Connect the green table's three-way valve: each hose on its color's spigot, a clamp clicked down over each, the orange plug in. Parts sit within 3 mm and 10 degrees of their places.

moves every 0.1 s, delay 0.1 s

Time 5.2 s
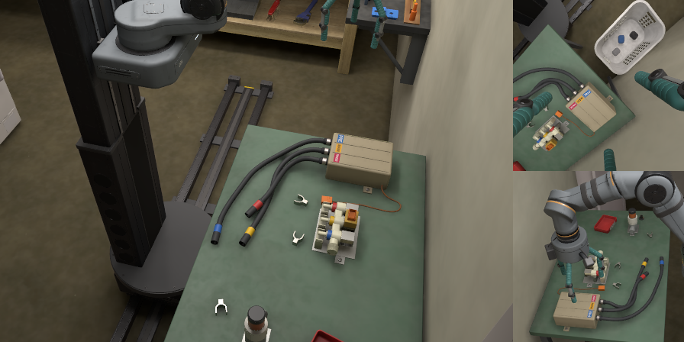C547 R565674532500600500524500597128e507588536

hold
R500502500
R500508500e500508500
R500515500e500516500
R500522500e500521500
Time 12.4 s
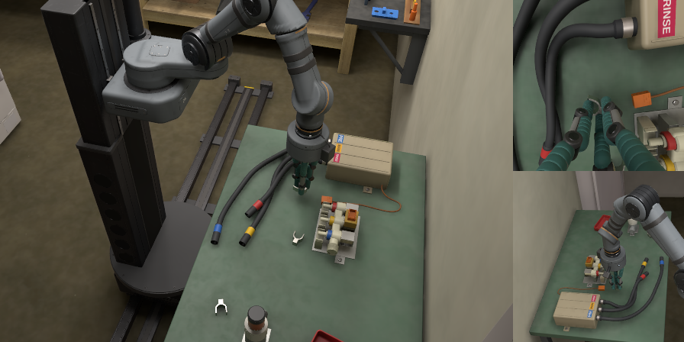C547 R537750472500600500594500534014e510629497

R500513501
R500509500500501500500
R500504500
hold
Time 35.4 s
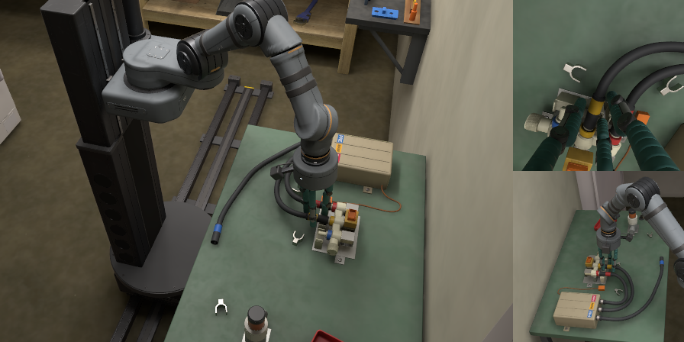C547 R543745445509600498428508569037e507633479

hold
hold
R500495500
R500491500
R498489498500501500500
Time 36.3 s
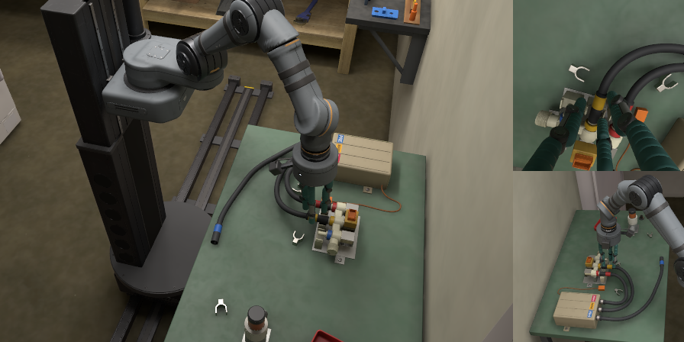C547 R541741443508600499430506571037e505631479

R479504474505507502500
R481505477505507502500
R485505482504506502500
R491506489503505501500
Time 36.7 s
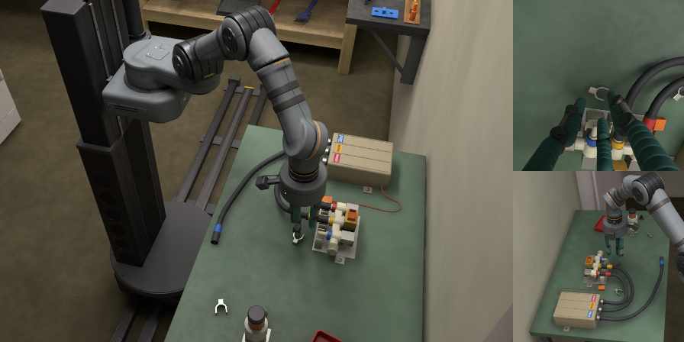C547 R533742433505600506438499578037e501635468

R495508495502504501500
R498509499
R500508499500501500500
hold
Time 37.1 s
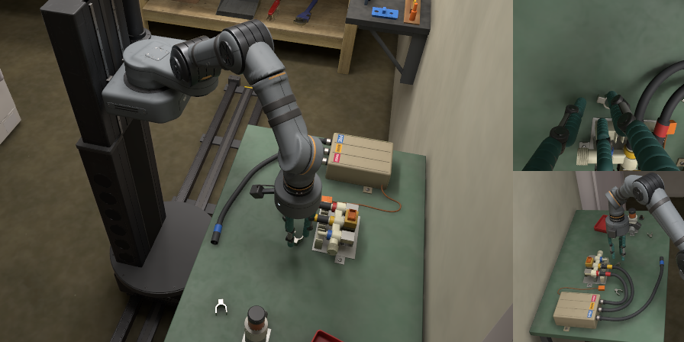C547 R530745430504599509442495581037e500639463

hold
hold
R500502500500500500487
R500504500
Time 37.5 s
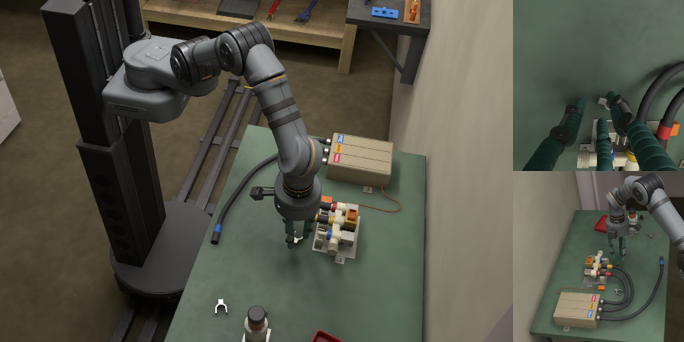C547 R530747430505599509442495582037e500639463

R500507500500499500500
R500509500
R500513500500499500500
R500515500
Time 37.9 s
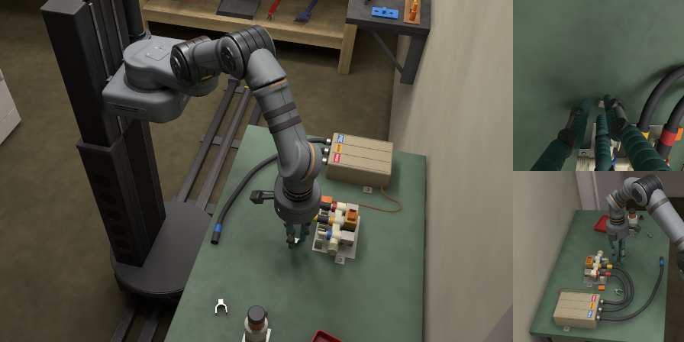C547 R530750430504599509442495581024e501641462

R500513499
R500508500
R500504500
hold
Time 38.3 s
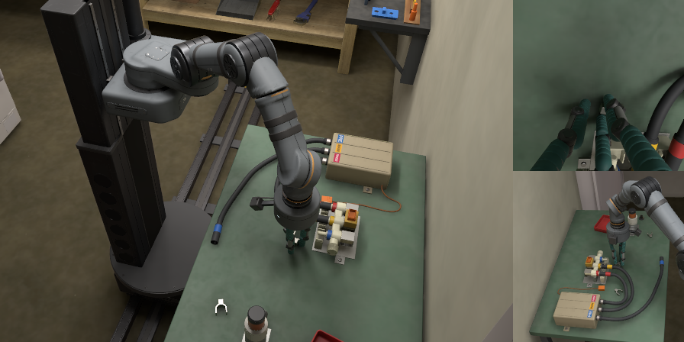C547 R530755430504599510441495581024e502644461

hold
R500500500500500500489
hold
hold
hold
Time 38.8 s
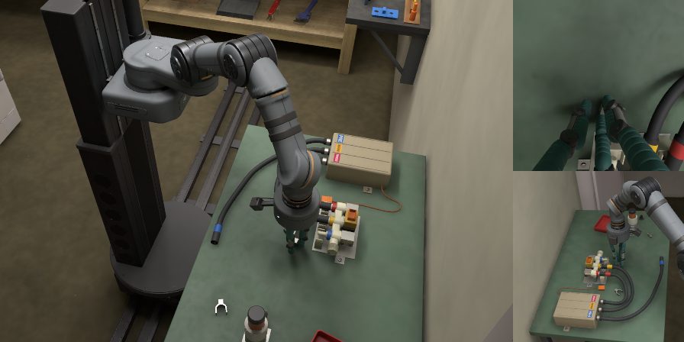C547 R530755430504599510441495581017e502644461

hold
hold
R500500500500500500497
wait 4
R500495500500500500492
R501488500
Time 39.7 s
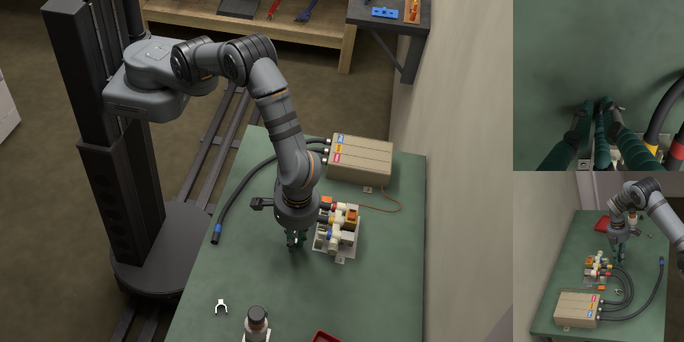C547 R530755430504599510441495581015e502644461

R501479500
R500476500500504499500
R499483500501523501500
R499493500503543504500
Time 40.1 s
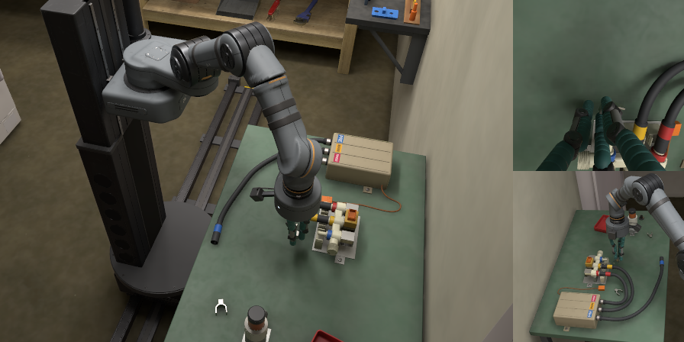C547 R531746430506599509447495584014e500640463

R501500500503553505500e504506506
R501501500503555505500
R500500501503555505500
R499500500503555505500
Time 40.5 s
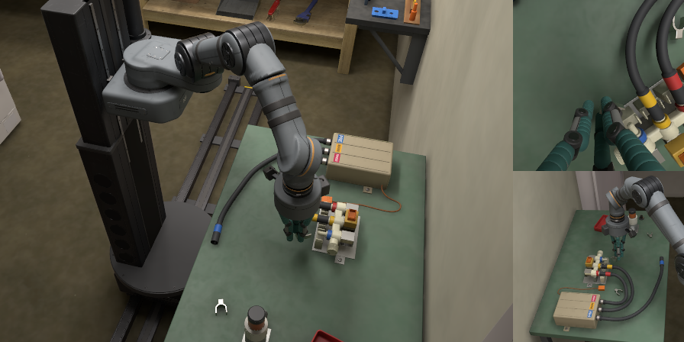C547 R531746430505599510521490597014e501641465

R499501499503555505500
R500500500503554505500
R501500501503555505500
R501500501503555505500
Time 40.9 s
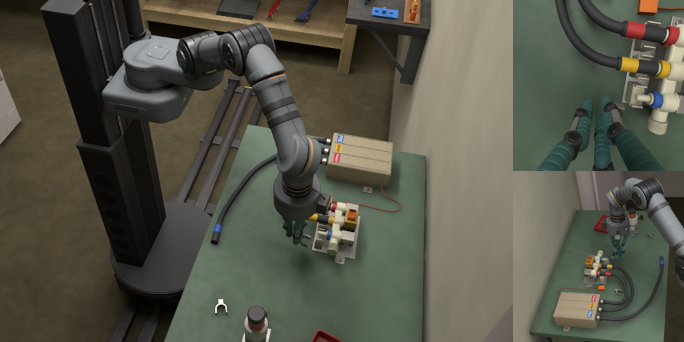C547 R531746430505599510585490551014e501642466

R500500500503556505500
R500500499503555505500
R500500500503555505500
R500500500503555506500
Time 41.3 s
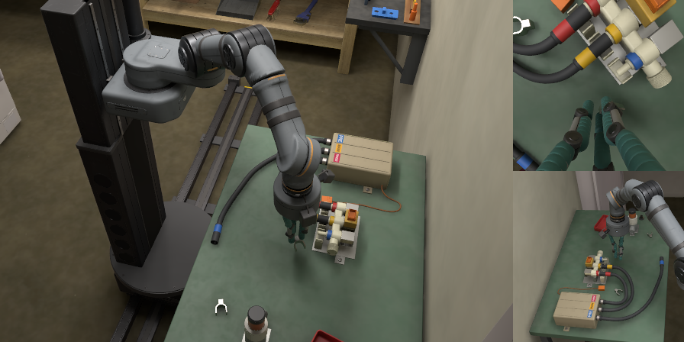C547 R531746430506599510596497472014e501643467

R500500500503555506500
R500500500502556505500
R500500500502556505500
R500498501503552504500
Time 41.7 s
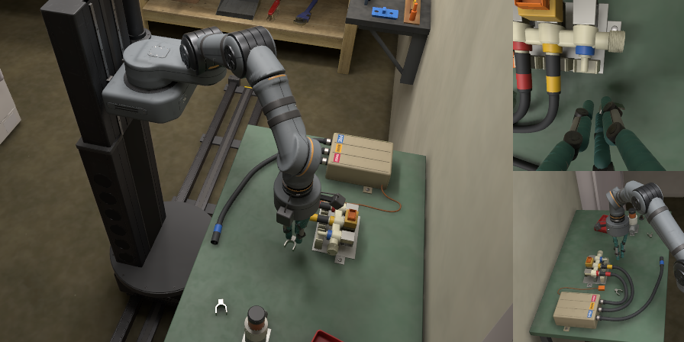C547 R531746430506599509545506411014e502645469

R502493502502536498500
R504488504499519490500e487490515
R506486508497511486500
R508487510497510484500
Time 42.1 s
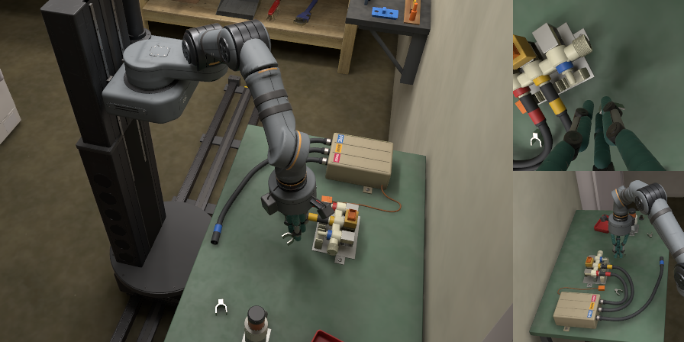C547 R532742431517598506501506400014e499643473

R509488511498510484500
R509489511499510484500
R509489512500510484500
R509489512500509483500
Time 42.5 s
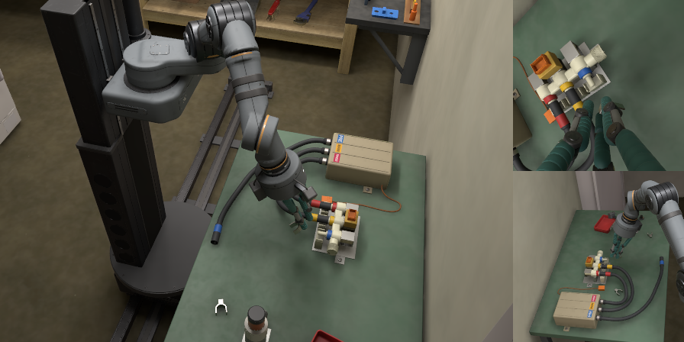C547 R536737436540592499487505401014e492638482

R509490512501509483500
R509491512501509483500
R510492512501509482500
R510492512502509482500
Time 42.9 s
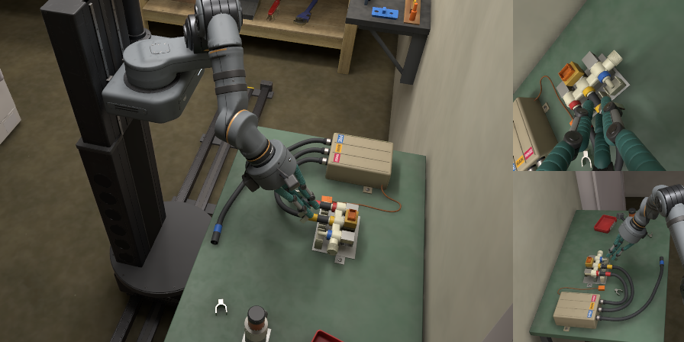C547 R539733441561579493476510403014e485636489

R509492511502508482500
R509493511502507482500
R509494512503507482500
R509495512503507482500
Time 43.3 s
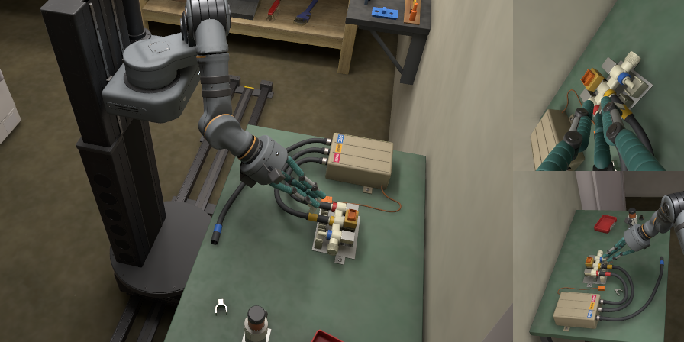C547 R543730446578561487469521407014e479640493

R509496512503507482500
R508496512504506482500
R508497511504505481500
R507498510504504481500e498525486
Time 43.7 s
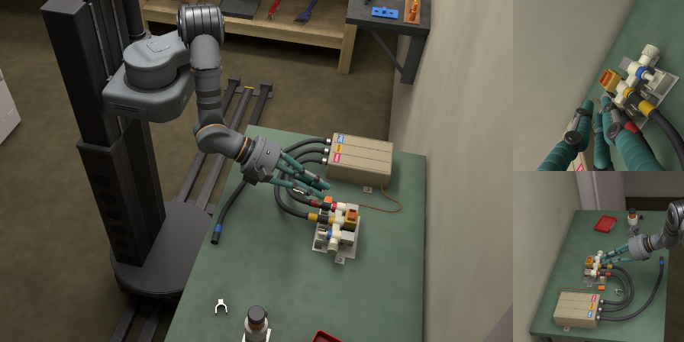C547 R547728451590539481467534412014e476647494

R506500508504504481500e500530483
R504504505504503482500e499537485
R502511503503502486500e499538489
R500515502502501491500
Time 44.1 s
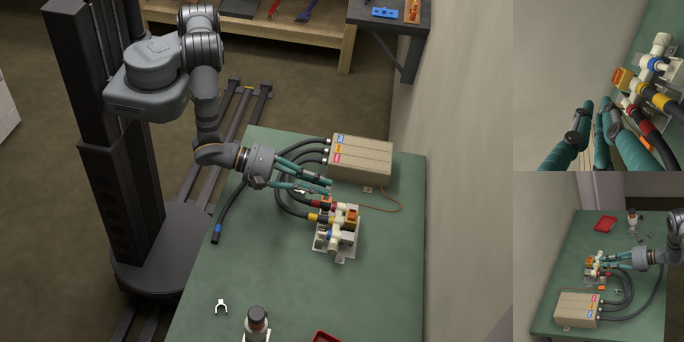C547 R549729454596516478473547416014e475659488

R500515500501501496500
R500511500
R500505501
hold
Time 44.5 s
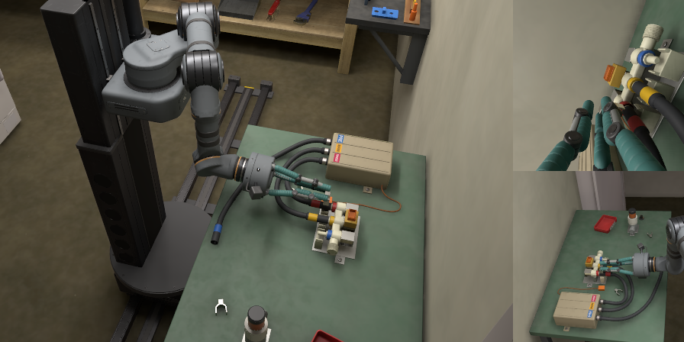C547 R549735454597510477475550417014e475670486

R500500500
hold
R501501500
R501503499499500500500
R501506499498500500500
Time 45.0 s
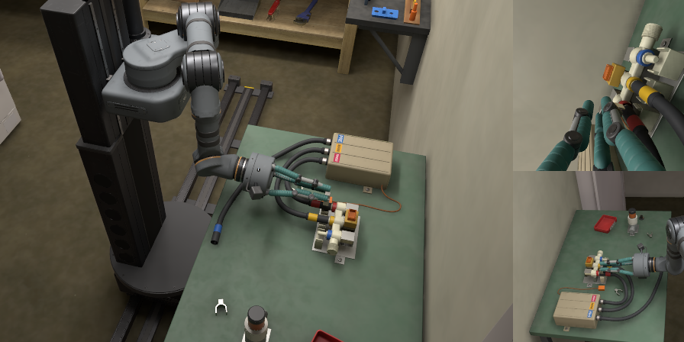C547 R549735454597511477475550417014e475670485

R501509499498500500500
R501509500
R500509500
R500508501
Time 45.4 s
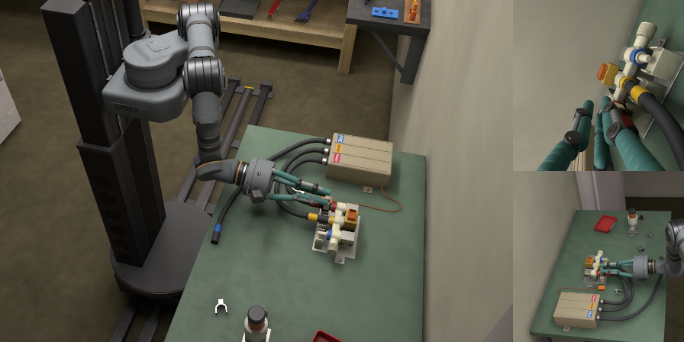C547 R549739454597510476475548416014e476674485

R500510500500500501500
R501512500500500503500
R501510500501500503500
R501513500501500504500
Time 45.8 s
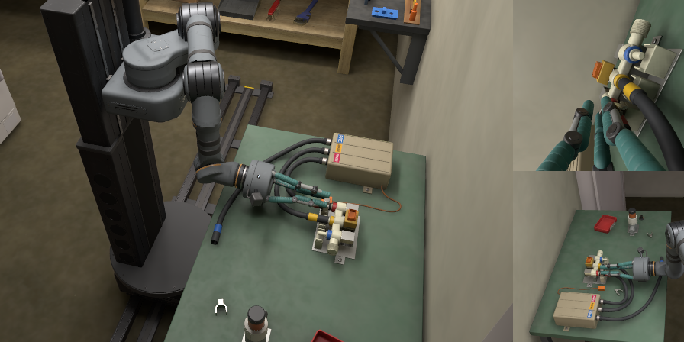C547 R549741454597510477475548416014e476676484

R501517500501500505500
R502520500502500506500
R502522500502500507500
hold
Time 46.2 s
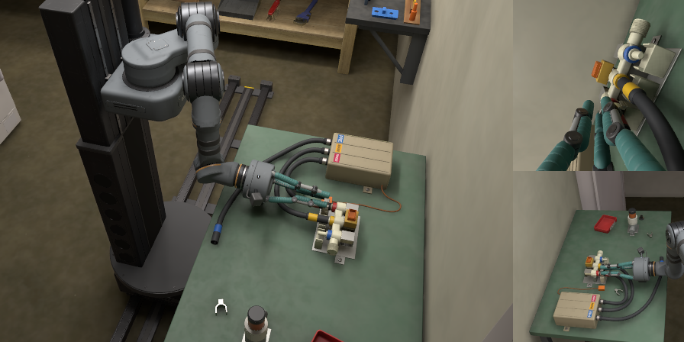C547 R549741454597510477475548416014e476677484

R502523500
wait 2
R502515500502500505500
R501508500501500503500
R501502500501500501500
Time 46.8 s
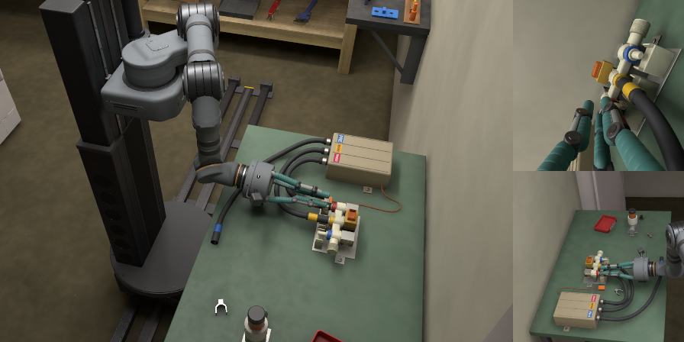C547 R549741454597510477475548416014e476677484

R501498500500500500500
hold
hold
R500499499500500500510
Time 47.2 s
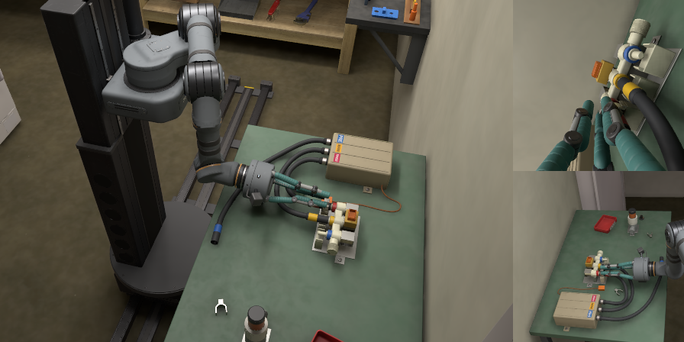C547 R549741454597510476474548416014e476676484

R500500499
hold
hold
R500501500
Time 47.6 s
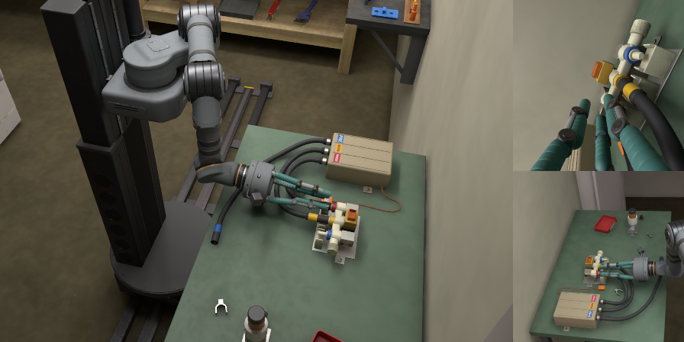C547 R549741454597510476475548416024e476676484

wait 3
R498496501500500500513
R495492501
R491489501501500502500
R488489501503499505500e492476496
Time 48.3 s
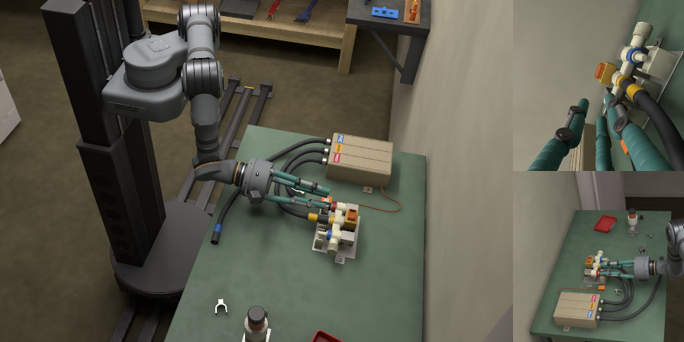C547 R548739454597511476474548416033e475674484

R484491498505499509500
R481496495507498514500
R476498493507498516500
R472499493507498517500
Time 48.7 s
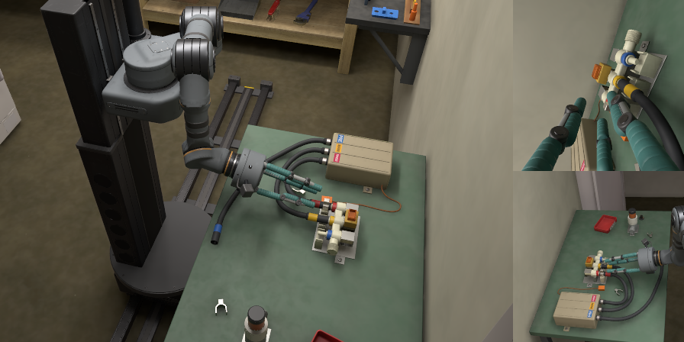C547 R541736453594527479468549419037e471661483

R470499492507497518500
R470500492506497518500
R470502492506497518500
R470502493506497518500
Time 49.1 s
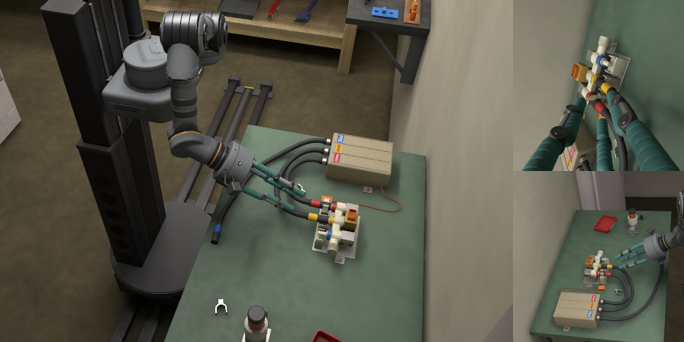C547 R528735450584552486458547423037e467645484

R470503493505498518500
R470503493504498518500
R469504493503497519500
R468505493503497519500
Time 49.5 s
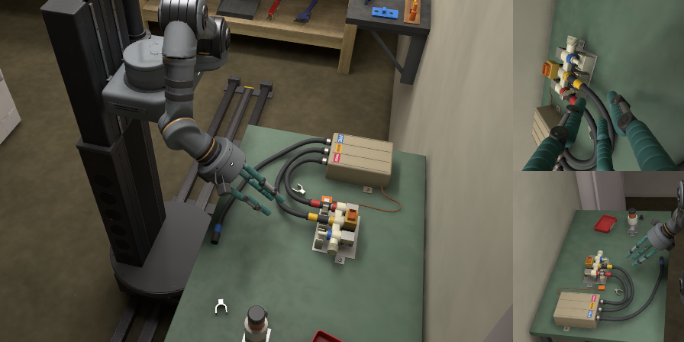C547 R514736447567573493449540424037e467635485

R469506493502497518500
R469507493501498518500
R468508494501498519500
R468508494500499519500
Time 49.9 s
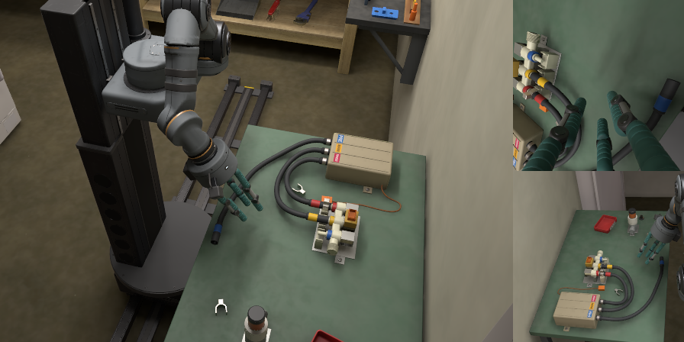C547 R501739444545589497442526423037e469629485

R468509493499499519500e508497501
R469509494499499519500e509499501
R473509495498500519500
R478509496497501519500
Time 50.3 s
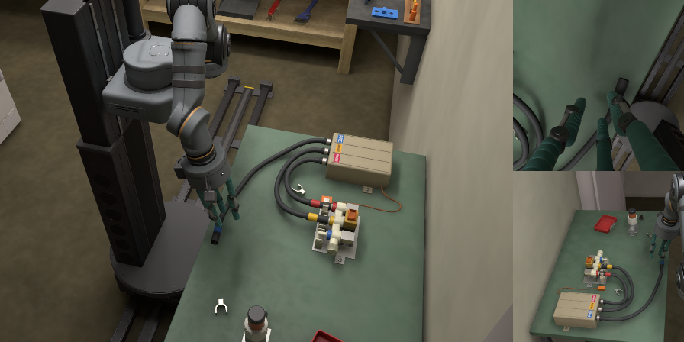C547 R487743441520598496438509422037e472628484

R486510498497501516500
R493510499497501511500
R498510501498500506500
R500508501
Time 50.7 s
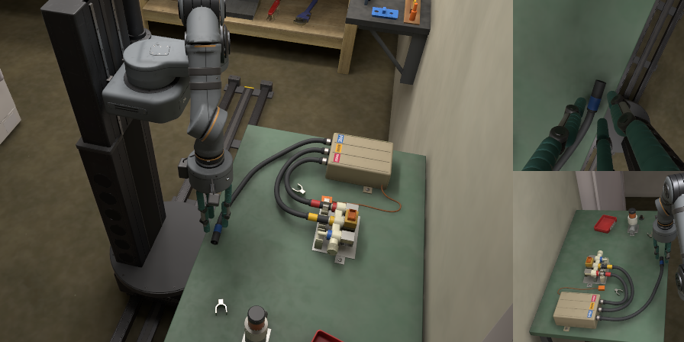C547 R481747439500600491437493422037e477628485

R500504501500500501500
hold
hold
hold
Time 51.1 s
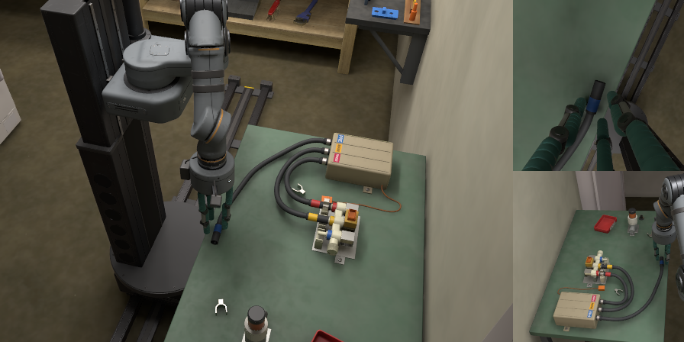C547 R481748440498600491438492422037e478629484

R500501500
R500503500
R500507500
R500511500
R500513500
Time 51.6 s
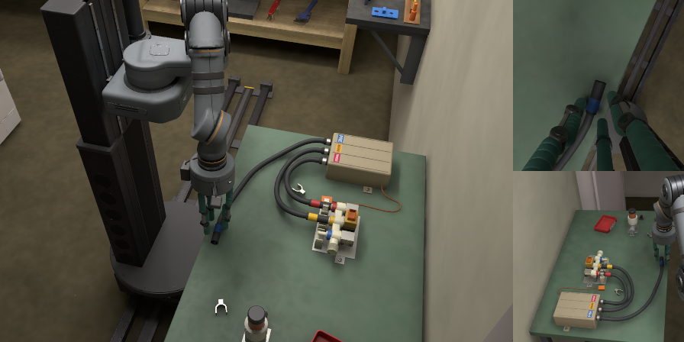C547 R481750440499600491437492422037e479630483

R500511500
R500507499
R500504500
hold
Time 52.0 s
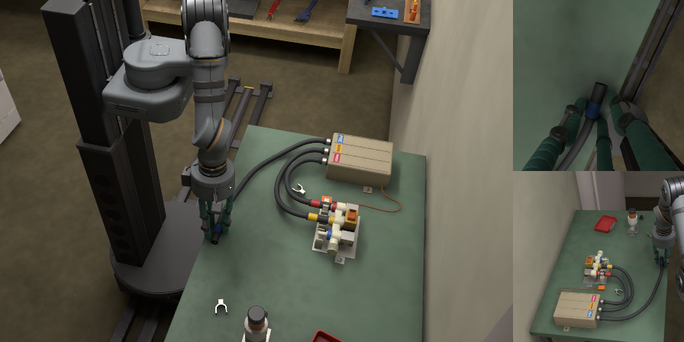C547 R481754440499600491437492422037e479633481

R500500500
hold
hold
R500500500500500500481
hold
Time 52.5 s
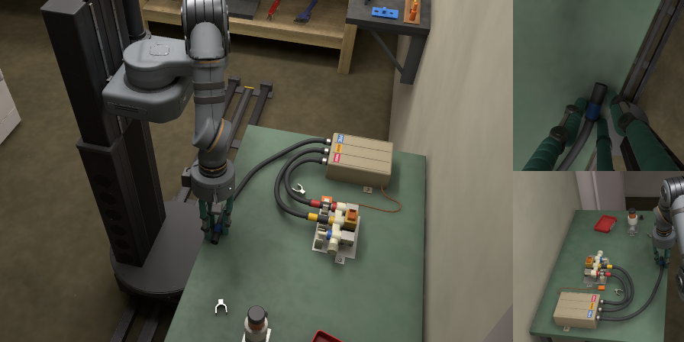C547 R481754440499600491437492422037e479633481

hold
hold
hold
hold
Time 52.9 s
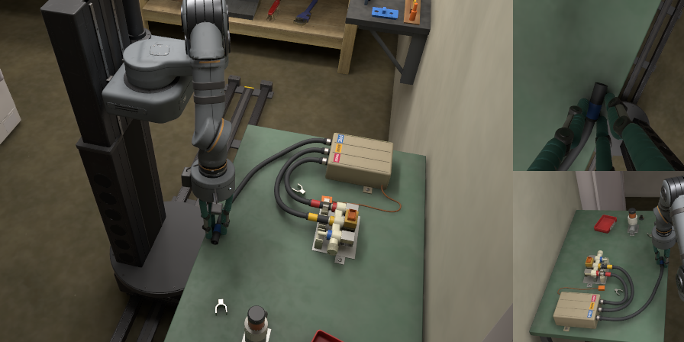C547 R482754440499600491437492422029e479633481

hold
hold
hold
hold
R500495500
